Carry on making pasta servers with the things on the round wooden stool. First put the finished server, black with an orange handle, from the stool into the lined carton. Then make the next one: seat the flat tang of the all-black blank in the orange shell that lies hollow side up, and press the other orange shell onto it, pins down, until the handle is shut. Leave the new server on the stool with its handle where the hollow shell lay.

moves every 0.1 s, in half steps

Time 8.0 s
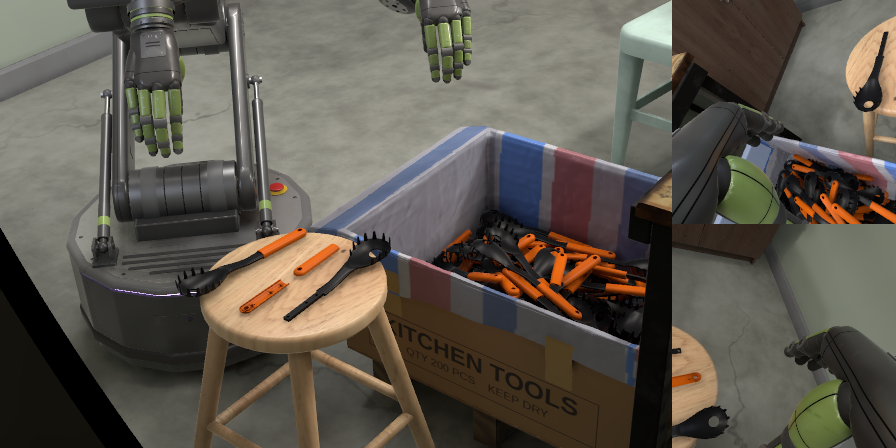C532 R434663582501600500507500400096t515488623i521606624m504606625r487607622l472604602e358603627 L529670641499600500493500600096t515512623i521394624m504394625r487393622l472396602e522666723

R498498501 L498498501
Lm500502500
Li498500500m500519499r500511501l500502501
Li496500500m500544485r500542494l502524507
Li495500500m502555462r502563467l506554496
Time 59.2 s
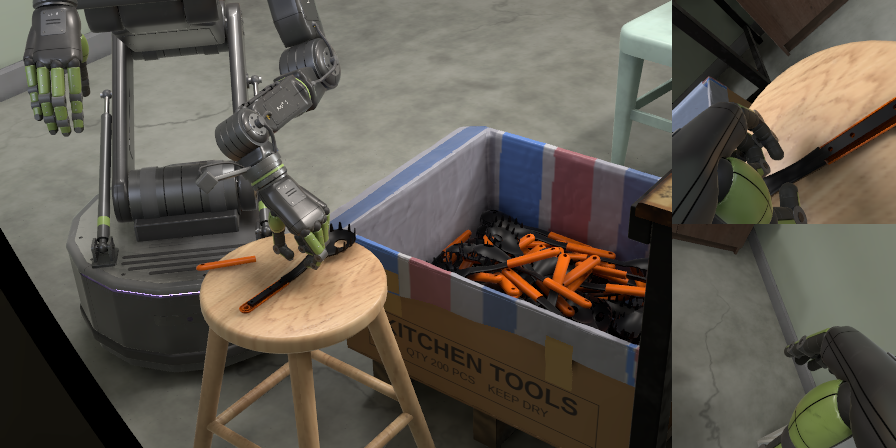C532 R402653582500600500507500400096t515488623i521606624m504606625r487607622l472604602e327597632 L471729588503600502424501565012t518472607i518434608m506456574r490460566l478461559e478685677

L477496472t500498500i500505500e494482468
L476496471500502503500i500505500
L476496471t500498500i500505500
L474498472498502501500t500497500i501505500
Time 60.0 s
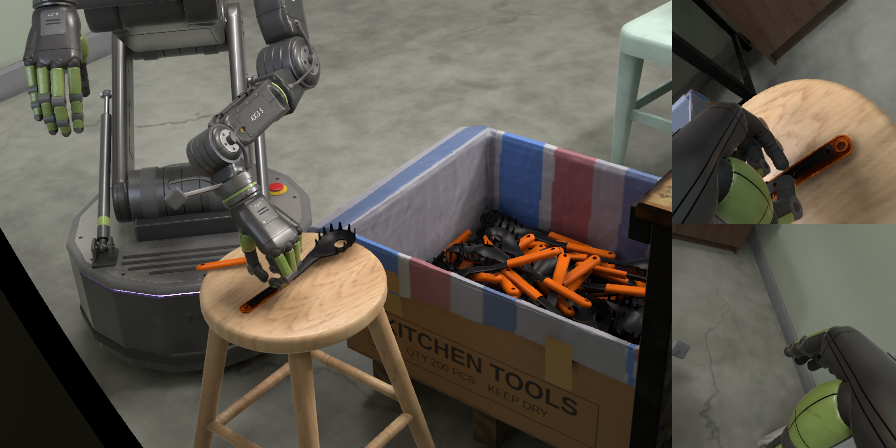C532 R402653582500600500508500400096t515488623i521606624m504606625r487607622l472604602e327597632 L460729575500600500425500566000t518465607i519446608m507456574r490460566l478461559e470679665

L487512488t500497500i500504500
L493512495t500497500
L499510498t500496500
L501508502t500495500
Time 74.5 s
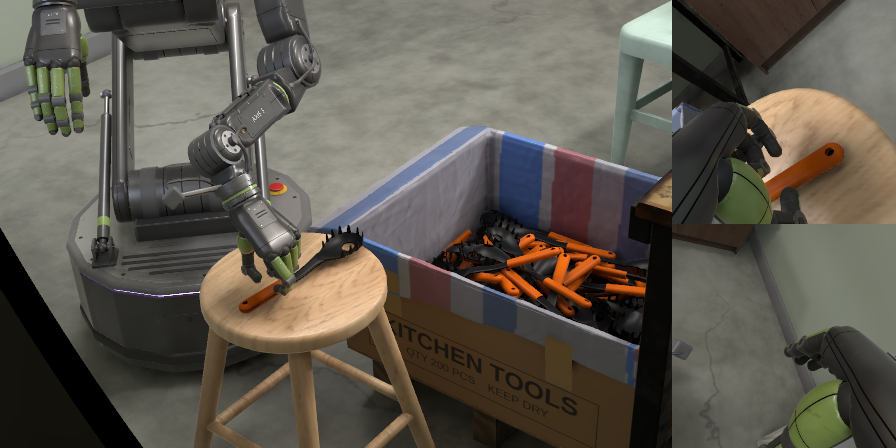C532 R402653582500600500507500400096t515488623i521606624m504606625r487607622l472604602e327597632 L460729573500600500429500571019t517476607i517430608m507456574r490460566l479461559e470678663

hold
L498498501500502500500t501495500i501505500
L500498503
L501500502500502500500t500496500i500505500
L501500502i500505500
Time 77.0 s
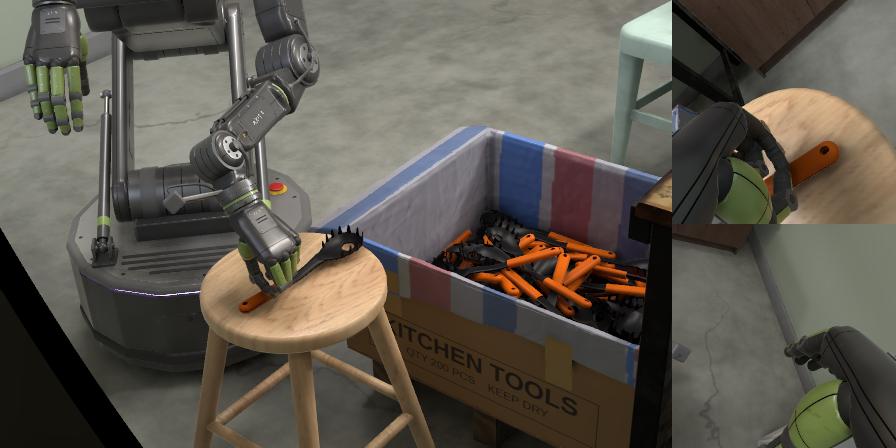C532 R401652583500600500508500400096t515488623i521606624m504606625r487607622l472604602e327597632 L460731572500600498430502572000t517459605i520450606m507456569r490460561l479460555e470678664

Lm500500497r500500497l500500498
Lm500500497l500500498
Lm500500497r500499497l500499498
Lm500500497l500499498
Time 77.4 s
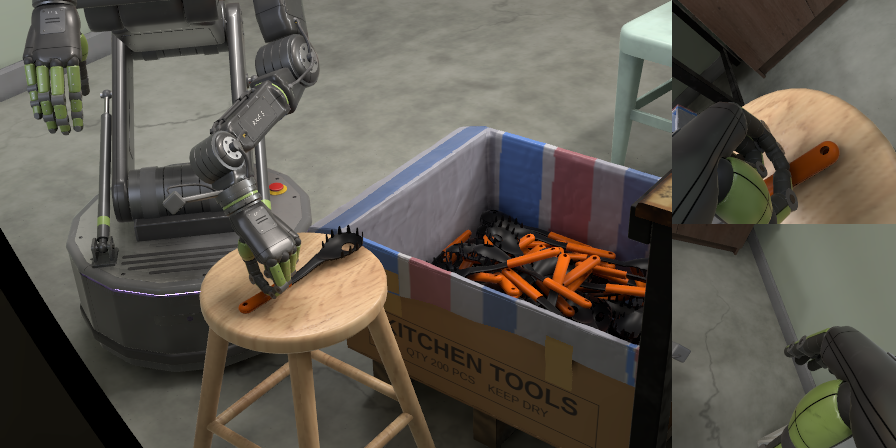C532 R401652583500600500508500400096t515488623i521606624m504606625r487607622l472604602e327597632 L460731572500600497430502572000t517459605i520450606m507456565r490460558l479460553e469678664

hold
L502532509m500499498r499499499l500499499
L502534509
L502538509r500499499
L502540509r500498499
hold
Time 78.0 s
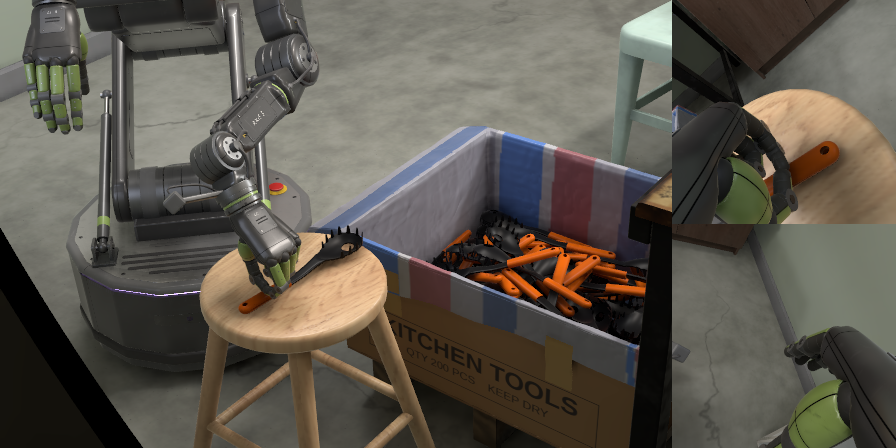C532 R401652583500600500507500400096t515488623i521606624m504606625r487607622l472604602e327597632 L460731572500600497430502572000t517460604i520450606m507455563r490457556l478458551e469678663

hold
L501532510i505522483
L501524510
L501514510
L501504510
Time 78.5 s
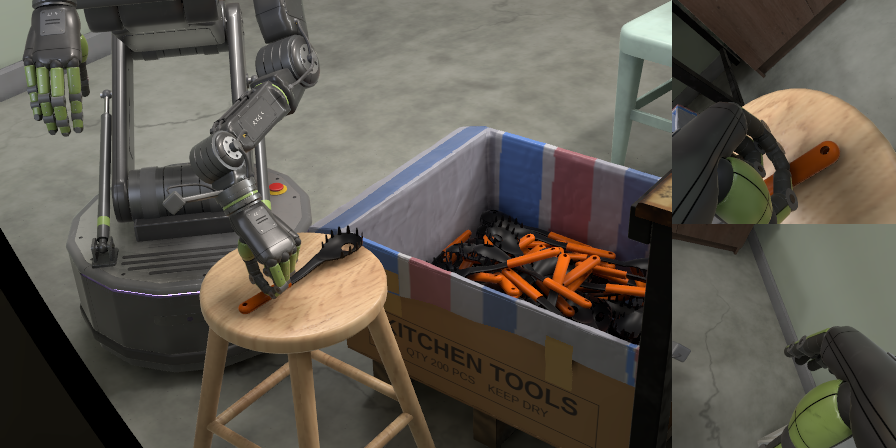C532 R401653582500600500507500400096t515488623i521606624m504606625r487607622l472604602e327597632 L460731572500600498430501572000t517459605i520450606m507455563r490457556l478458551e469678664

L502496509i505522482
L502488506t505475481i505522481
L500488503
Lt505477483i505520483
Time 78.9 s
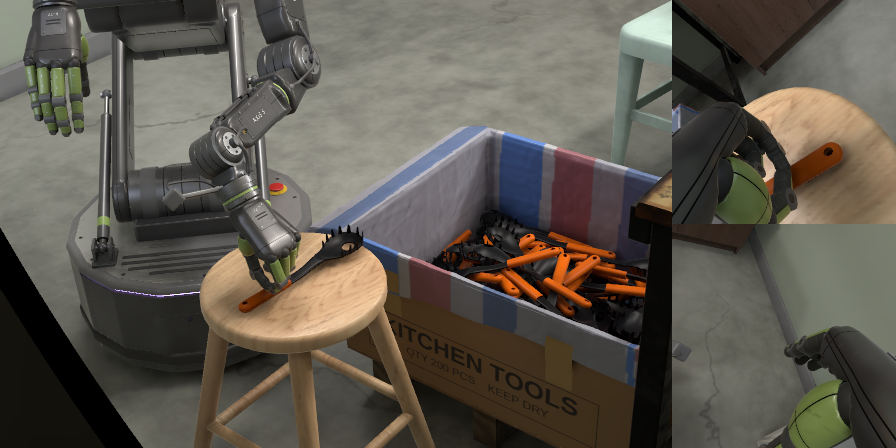C532 R402653582500600500508500400096t515488623i521606624m504606625r487607622l472604602e327597632 L460730573500600500430500572000t517459606i520450607m507455563r490457556l478458551e470678664

Lt504480486i504517486m500500501r500500501
L501496502l500500501
Lm500500502
Lt504479485i504518485
Lt504482486i504516486m500499498r500499498l500499498
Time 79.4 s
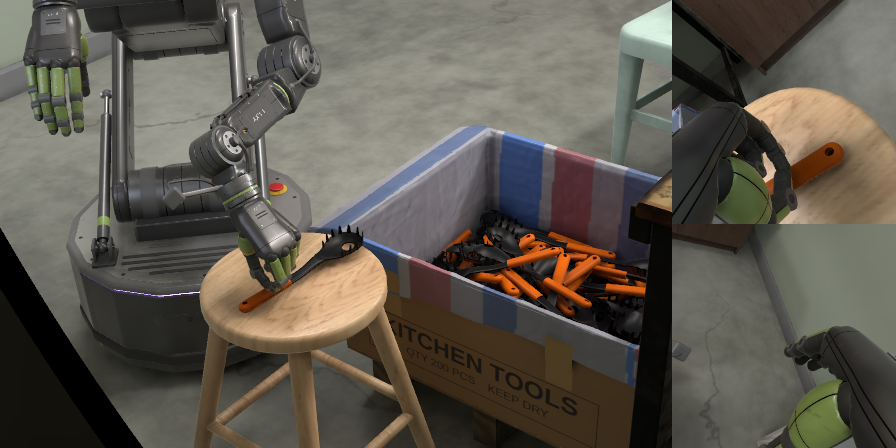C532 R402653582500600500508500400096t515488623i521606624m504606625r487607622l472604602e327597632 L460729573500600500430500572000t517459606i520450607m507455564r490457557l478458552e470678664

L501496502t503485488i503513489m500500498r500500498l500500499
L505492506t502498495i501499496m500501503r500502502l501501502
L509492511t500513500i498483500m499500507r500502507l501502506
L514496514t499519502i497477502m499501510
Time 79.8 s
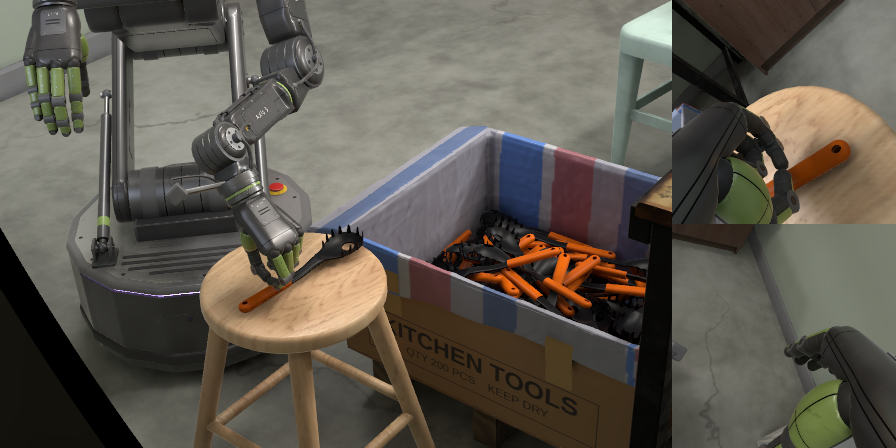C532 R402653582500600500507500400096t515488623i521606624m504606625r487607622l472604602e327597632 L461728575500600500430500572001t517464604i519441606m506455568r490459560l478460555e471679665

L516498516i497481503m500501508r500501504l500501503
L512498514t500510501i499492501r500500502l500500502
L508498509m500500502r500500502
Lt500501500i500501500r500500502l500500502
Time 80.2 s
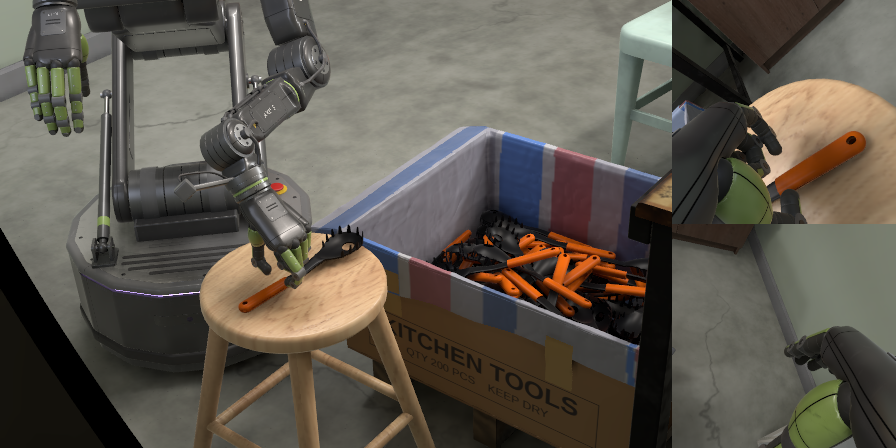C532 R402653582500600500507500400096t515488623i521606624m504606625r487607622l472604602e327597632 L464728577500600500430500572021t517478607i517428608m506456574r490459564l478460558e474680668

L501498502r500500502
Lt500499500e507496496
Lr500501501
Li500501500r500501501l501501501
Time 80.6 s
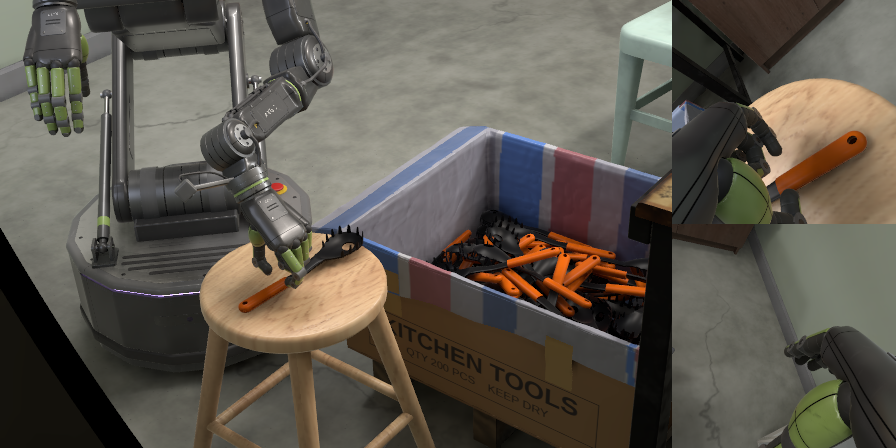C532 R402653582500600500507500400096t515488623i521606624m504606625r487607622l472604602e327597632 L464729577500600500430500572020t517478607i517429608m506456574r490460566l478461559e475680667

Lt500499500
Lt500495500i500505500
L497498503i500505500
Lt501496500i501505500
Li501505500
